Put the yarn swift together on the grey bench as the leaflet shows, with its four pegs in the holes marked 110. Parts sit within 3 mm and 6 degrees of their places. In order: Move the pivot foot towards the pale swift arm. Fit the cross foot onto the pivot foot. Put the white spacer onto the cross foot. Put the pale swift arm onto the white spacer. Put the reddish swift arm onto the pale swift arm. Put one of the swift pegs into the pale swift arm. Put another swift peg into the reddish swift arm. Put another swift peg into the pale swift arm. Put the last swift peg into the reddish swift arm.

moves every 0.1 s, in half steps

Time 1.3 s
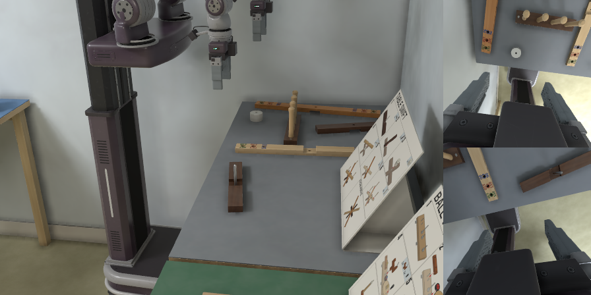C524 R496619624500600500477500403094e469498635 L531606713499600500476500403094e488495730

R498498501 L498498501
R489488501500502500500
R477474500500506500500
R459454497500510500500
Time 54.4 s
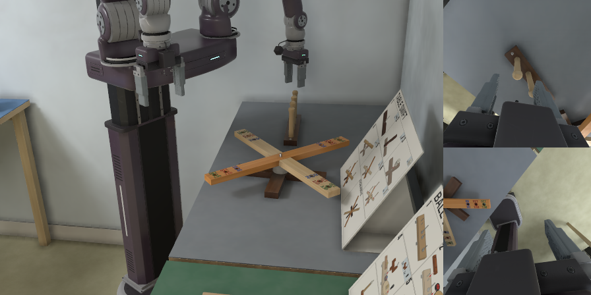C524 R461604548500600500424500435094e441489580 L561648705500600499552499415062e539525692

hold
hold
hold
hold
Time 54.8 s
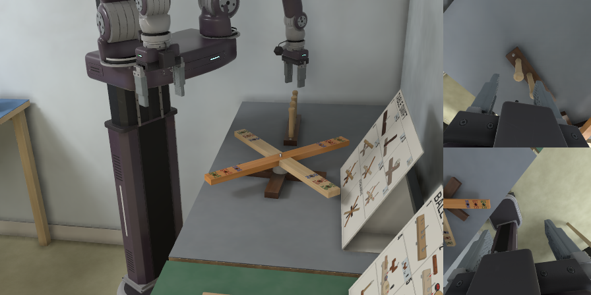C524 R461604548500600500424500435094e441489581 L561648705500600500552500415062e539525692

L502512499500500500482
L503526497
L503534497
L501534498
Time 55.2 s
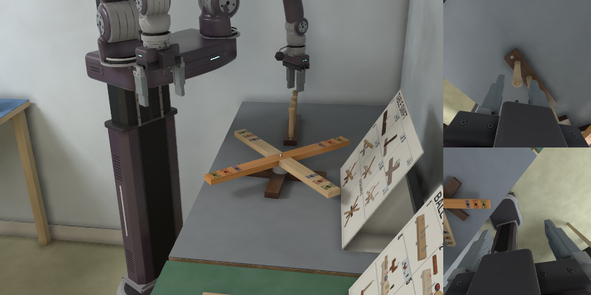C524 R461604548500600500424500435094e441489581 L562654704500600500552500415044e542529693

L501534498
L499534498
L498532499
L498528499
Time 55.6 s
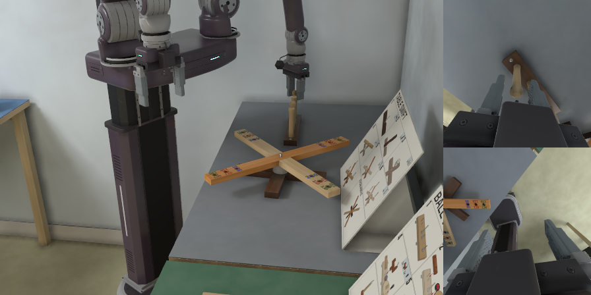C524 R461604548500600500424500435094e441489581 L562661704500600500552500415044e545536694

L500516500
hold
hold
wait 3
L496498499
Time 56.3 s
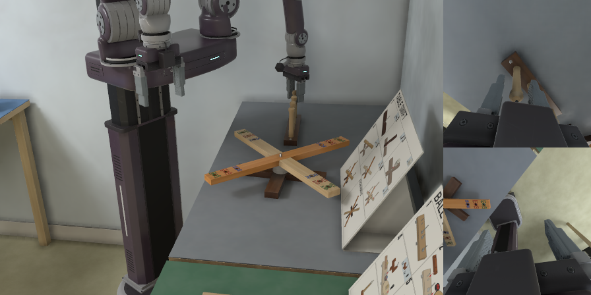C524 R461604548500600500424500435094e441489581 L562663704500600500552500415044e545538695

hold
hold
hold
L498498499500500500460
L498498499500500500460
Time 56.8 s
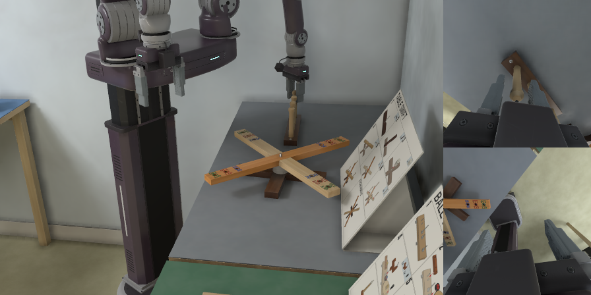C524 R461604548500600500424500435094e441489581 L562663704500600500552500415039e545538695

L500498500500500500461
hold
L498494499
L498484499
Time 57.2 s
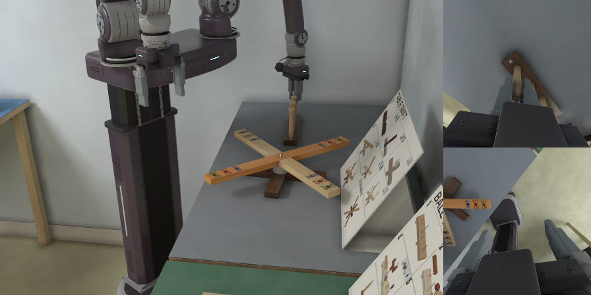C524 R461604548500600500424500435094e441489581 L562663704500600500552500415020e545537695

L498470499
L498456499e480464488
L508448488500504500500e480460476
L524446465500512500500e492462462
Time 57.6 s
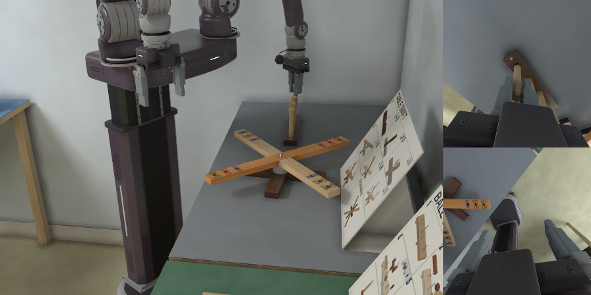C524 R461604548500600500424500435094e441489581 L563654703500600500551500414020e542531692

L544448440500522500500
L557452416500532500500
L558460398498536499500
L549466387498538501500
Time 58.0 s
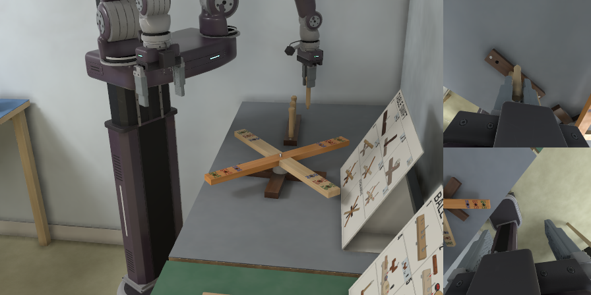C524 R461604548500600500424500435094e441488580 L573645688500600501533501406020e544524679

L538472380498538501500
L523478374498536499500
L509484372496534499500
L500488367496534499500
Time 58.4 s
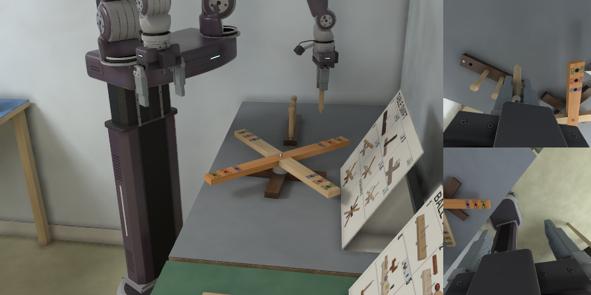C524 R461604548500600500424500435094e441488580 L579640663500600501507501400020e545521664

L492492367498534501500
L488494366498532501500
L484496367496532501500
L482498366496530501500
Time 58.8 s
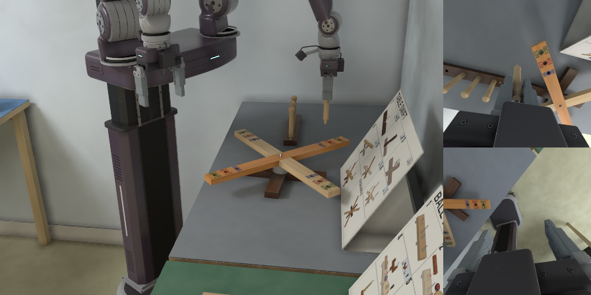C524 R461604547500600500424500435094e441488580 L578639635500600501484501401020e543522648

L479498367498530501500
L477498367498530499500
L477498367498530499500
L476498366498530501500
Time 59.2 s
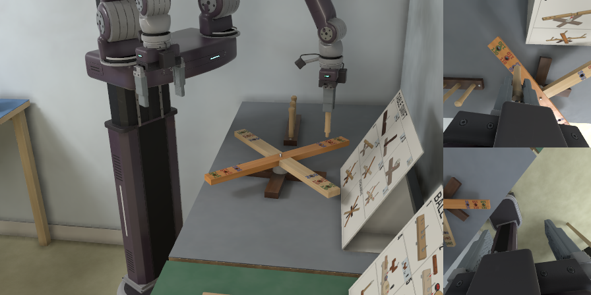C524 R461604547500600500424500435094e441488580 L574639608500600502463502407020e541525632

L476498366496530501500
L475498368496530501500
L477498369498530499500
L477500369498530499500
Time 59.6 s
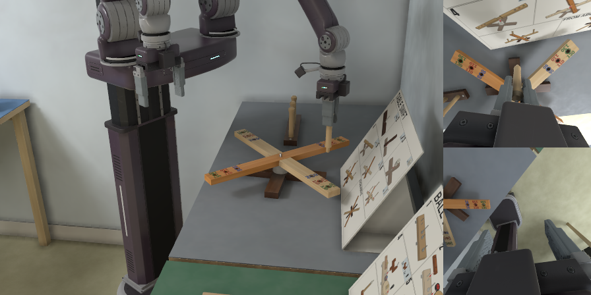C524 R461604547500600500424500435094e441488580 L570638580500600501444501417020e537532618

L479504382498528501500
L483510406498522501500
L488512440496514499500
L495510474
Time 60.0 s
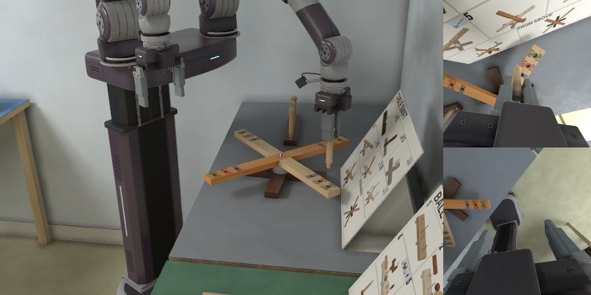C524 R461604547500600500424500435094e441488580 L567640561500600501432501426020e535542607

L499506496
hold
hold
hold
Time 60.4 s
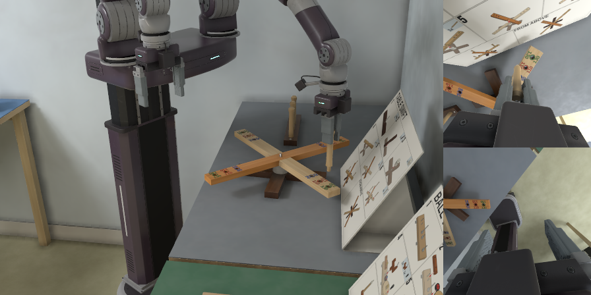C524 R461604547500600500424500435094e441488580 L567641559500600500431500427020e535543607

hold
hold
L499498504
hold
hold
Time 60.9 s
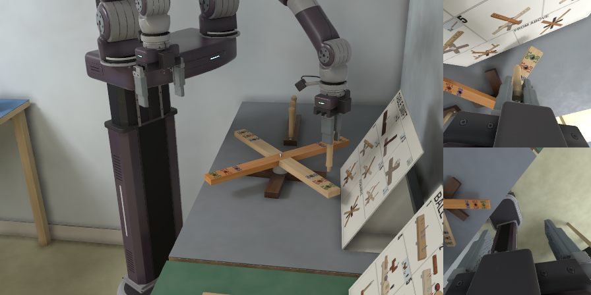C524 R461604547500600500424500435094e441488580 L567641559500600500431500427020e535543607

hold
L490502497500500500509
L479504492
L474506489
L474508489
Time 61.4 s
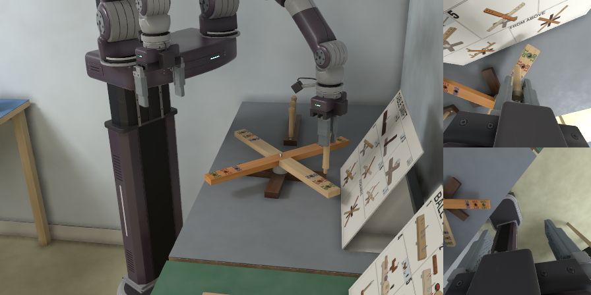C524 R461604547500600500424500435094e441488580 L564642558500600500432500427020e534543606

L480510490
L489510495
L496510499
L499512502
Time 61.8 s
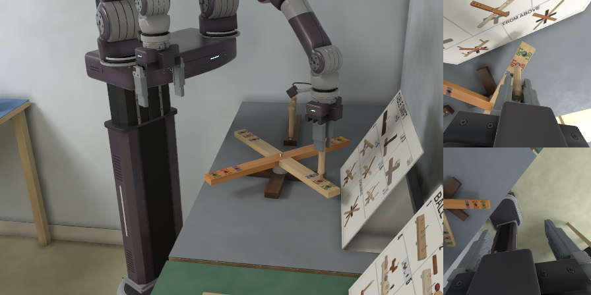C524 R461604547500600500424500435094e441488580 L561645556500600500432500427020e533545604

L499514502
L499516504
L499516504
L499516502
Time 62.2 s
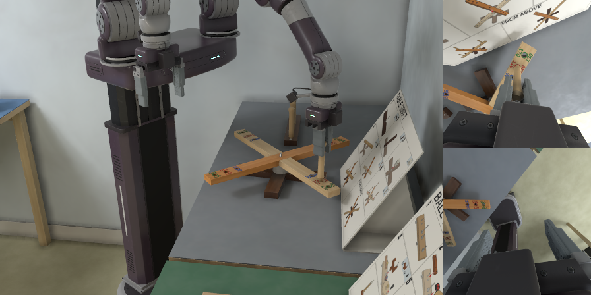C524 R461604547500600500424500435094e441488580 L561648556500600500431500427020e533548604

L499514502
L499510502
L499504502
hold
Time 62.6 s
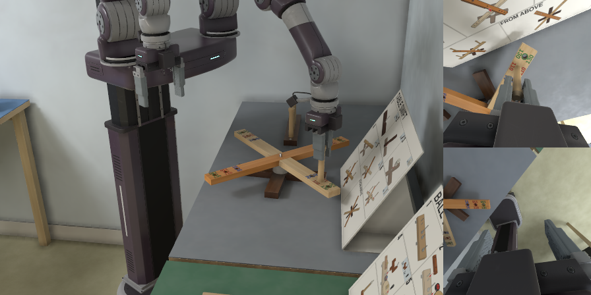C524 R461604547500600500424500435094e441488580 L561651556500600500431500427020e533550603

hold
L499498502500500500524
hold
hold
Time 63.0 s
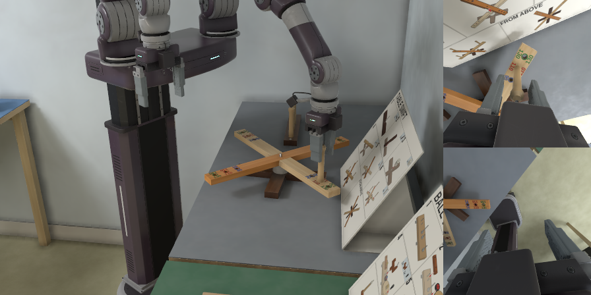C524 R461604547500600500424500435094e441488580 L561651556500600500431500427044e533550603

hold
L499478504
L499444504
L502424521
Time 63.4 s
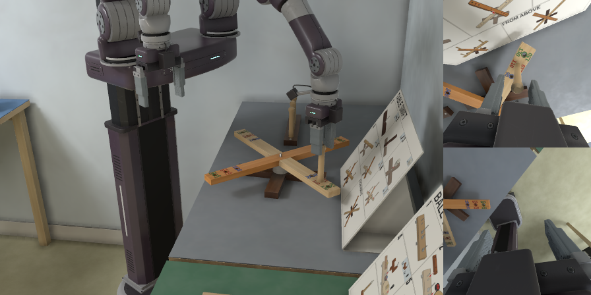C524 R461604547500600500424500435094e441488580 L561644556500600500431500427044e533546604

L508430560
L517450601
L524472627e510438574
L526490643
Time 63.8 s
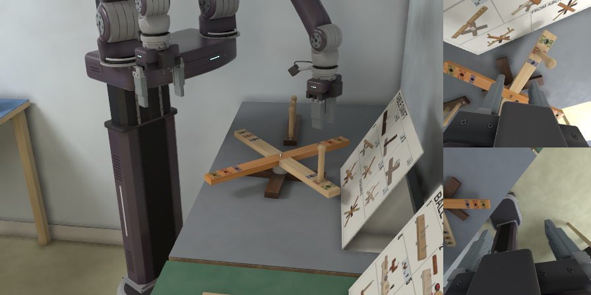C524 R461604547500600500424500435094e441488580 L564635573501600499431500427044e533530616

L526502649
L526508649
L524514648
L525516646
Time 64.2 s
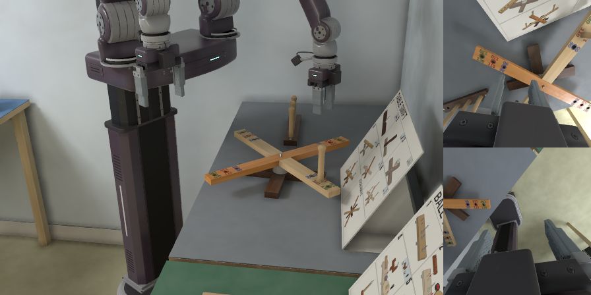C524 R461604547500600500424500435094e441489581 L570637607500600499431499427044e537523632

L525518646
L525520646
L525522646
L526522644504502499500
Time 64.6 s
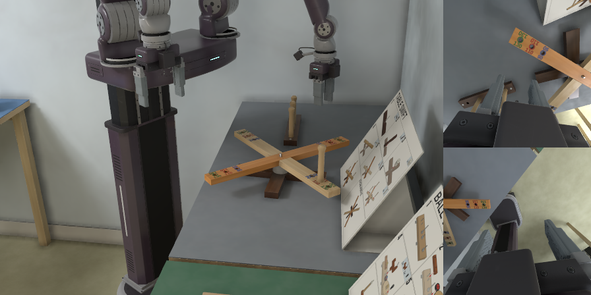C524 R461604547500600500424500435094e441489581 L575641637500600499431499427044e543522647

L524522644
L520518628
L513514599
L509508565
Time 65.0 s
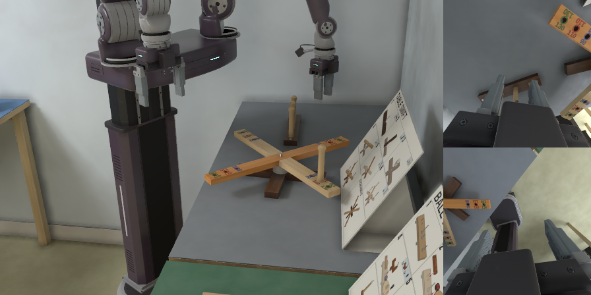C524 R461604548500600500424500435094e441489581 L579645660500600499431499428044e547525662

hold
L500500508
hold
hold
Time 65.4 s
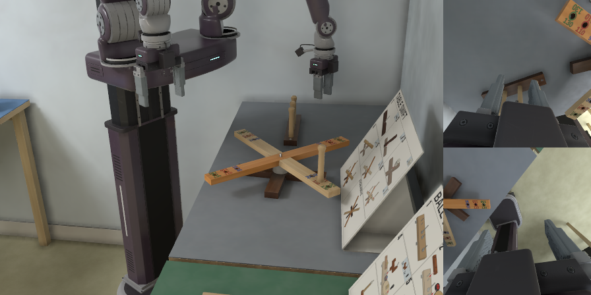C524 R461604548500600500424500435094e441489581 L579646662500600500431500428044e548525664

hold
hold
B491501500
B476504501
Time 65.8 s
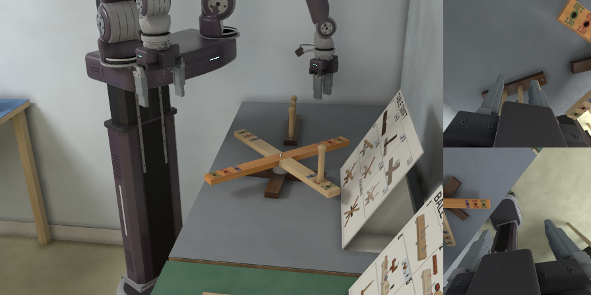C524 R461604548500600500424500435094e440489582 L579646663500600501431500428044e547525665

B461506502
B451508502
B447509502
B450508502
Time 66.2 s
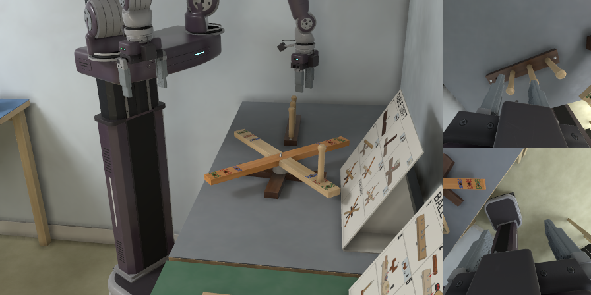C524 R447603567500600500424500434094e428488598 L565645683500600500431500427044e535525681

B459506502
B473504501
hold
L505500491
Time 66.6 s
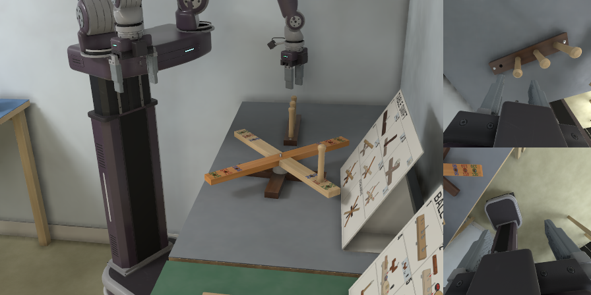C524 R442603574500600500425500434094e422489606 L559645690500600500431500427044e528525690

hold
hold
hold
hold
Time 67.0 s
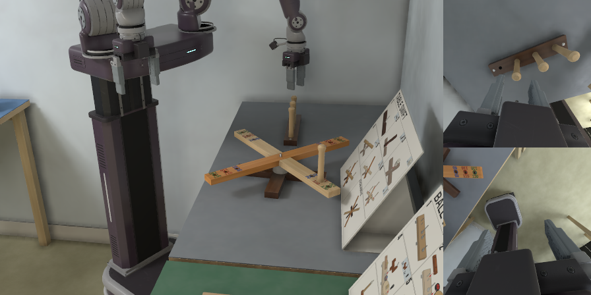C524 R443604573500600500425500434094e422489606 L560645689500600500431500427044e528525690

hold
hold
hold
L498512499
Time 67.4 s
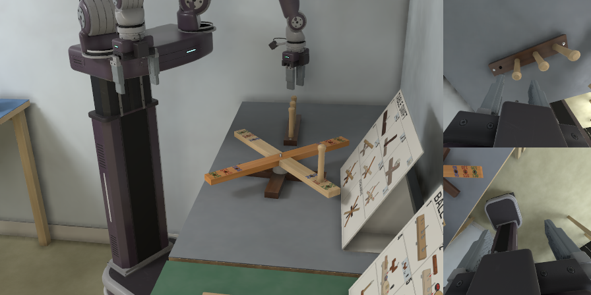C524 R443604573500600500425500434094e422489606 L560646689500600500431500427044e528525690

L497526503
L496532505
L497532503
L498532501
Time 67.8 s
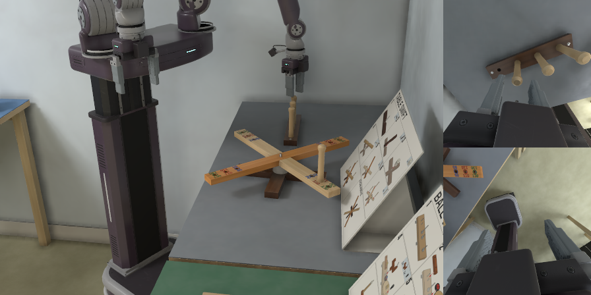C524 R443604573500600500425500434094e422489606 L559653689500600500431500427044e531530690

L500532500
L498532499
L498532499
L498530501
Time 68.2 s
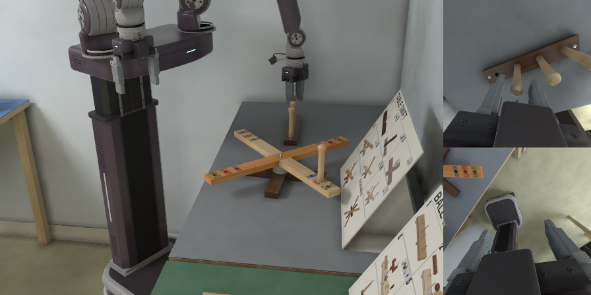C524 R443604573500600500425500434094e422489606 L559660689500600500431500427044e534536690

L498526501
L498516501
L498504499
hold
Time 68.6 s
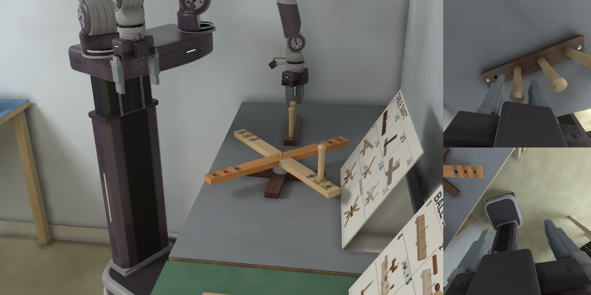C524 R443604573500600500425500434094e422489606 L559663689500600500431500427044e536540690

hold
hold
hold
L499498502500500500460
L498498501500500500460
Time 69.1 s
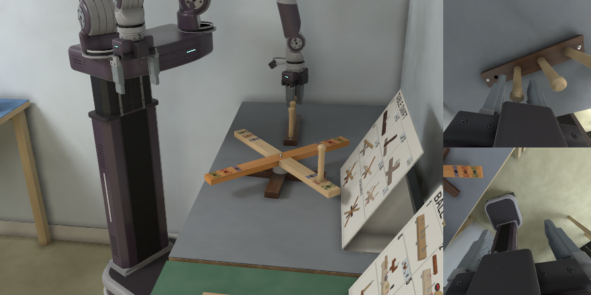C524 R443604573500600500425500434094e422489606 L559663690500600500431500427024e535539690

L498498499500500500460
hold
L498492499
L498484501
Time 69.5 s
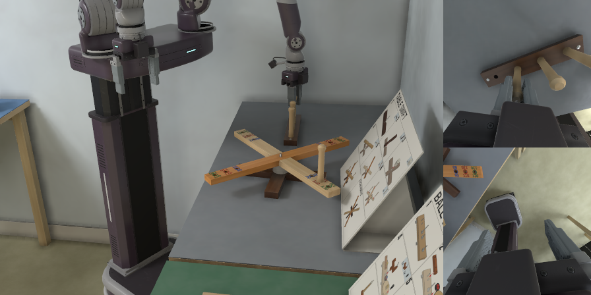C524 R443604573500600500425500434094e422489606 L559663689500600500431500427020e535539690

L498470501
L498456499
L485446494
L462440481
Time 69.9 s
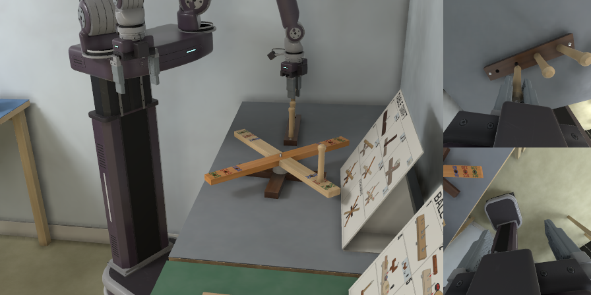C524 R443604573500600500425500434094e422489606 L558653688500600500431501427020e532532690

L436440463
L411444441
L401454422
L402466406
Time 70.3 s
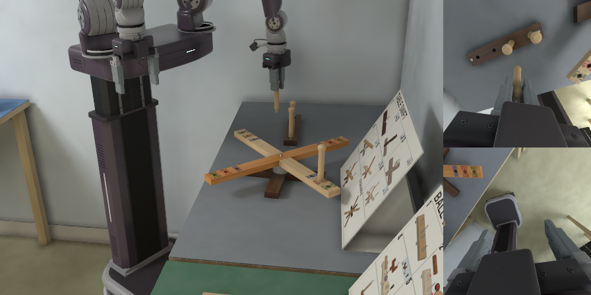C524 R442604573500600500425500434094e422489606 L540642675501600501431502427020e519519682

L412476394
L418486385
L426492381
L429494378495500503500
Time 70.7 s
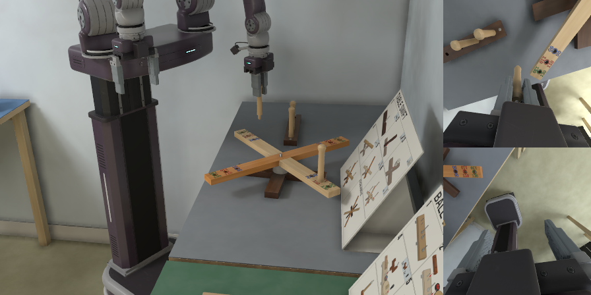C524 R442604573500600500425500434094e422489606 L525639652501600502431502427020e508516667

L431496377
L434498375
L436498374
L438496374
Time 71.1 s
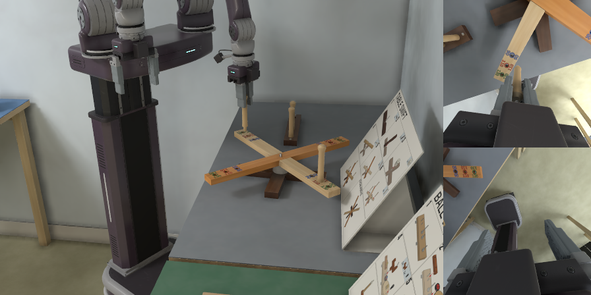C524 R442604573500600500425500434094e422489606 L512639626501600501431502427020e499517653

L437498372
L438498374497500503500
L438498374
L439500377
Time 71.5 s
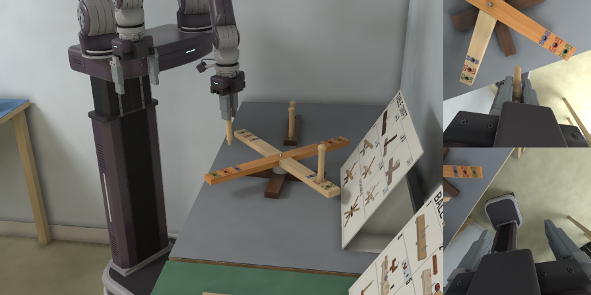C524 R442604573500600500425500434094e422489606 L500639599501600501431501427020e491523640

L448504392
L458508413
L472510444
L488510476
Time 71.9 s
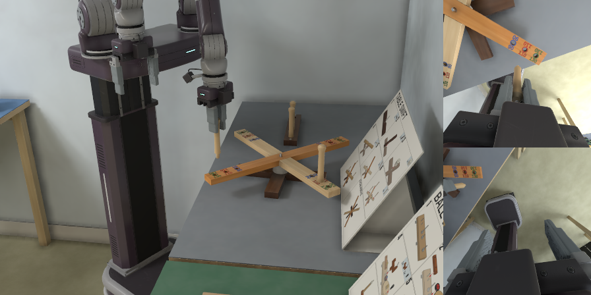C524 R442604573500600500425500434094e422489606 L492641583500600501431501427020e486531630

L497506495
hold
hold
hold
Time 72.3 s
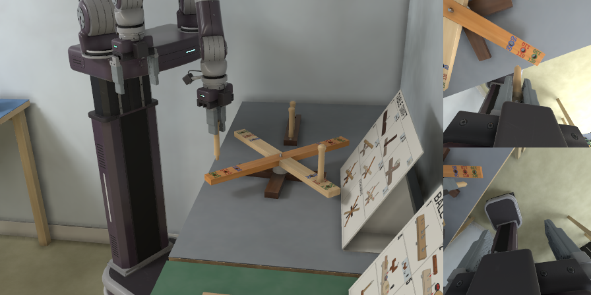C524 R442604573500600500425500434094e422489606 L492642583500600500431500427020e486532629

L510502488500500500509
L522504475
L528506468
L525506470
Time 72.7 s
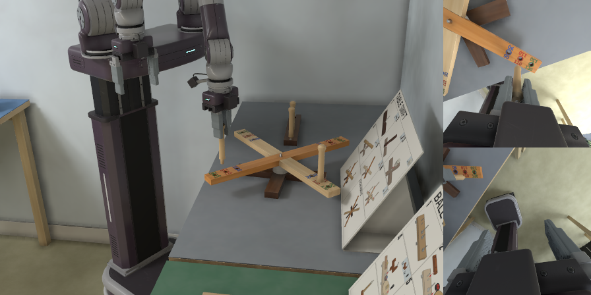C524 R442604573500600500425500434094e422489606 L496643578500600501431500427020e488536627

L519508478
L510510488
L503510497
L500510500
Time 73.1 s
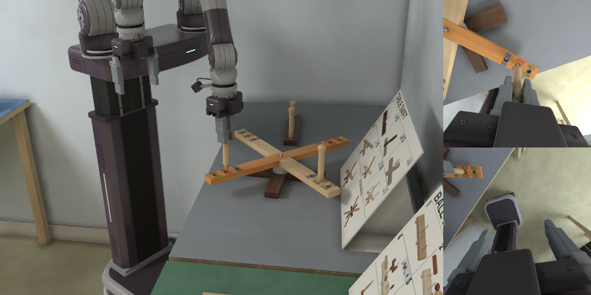C524 R442604573500600500425500434094e422489606 L498645575500600500431500427020e489539625

L499514502
L501516502
L501518502
L499518504
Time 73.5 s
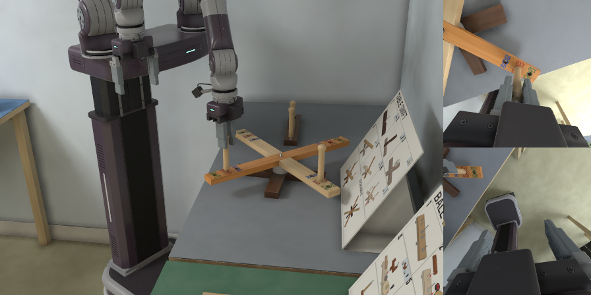C524 R442604573500600500425500434094e422489606 L499649575500600500431500427020e489542624

L499514504
L499508502
L499504502
hold
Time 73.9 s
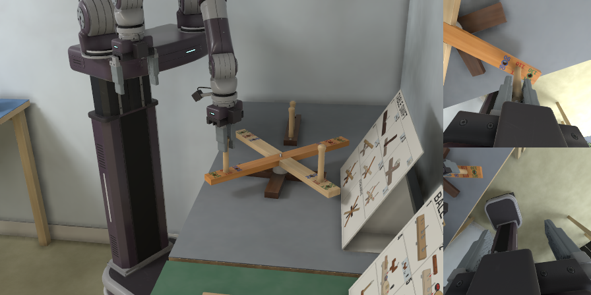C524 R442604573500600500425500434094e422489606 L498651575500600500431500427020e489544623

hold
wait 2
L501498502500500500524
hold
hold
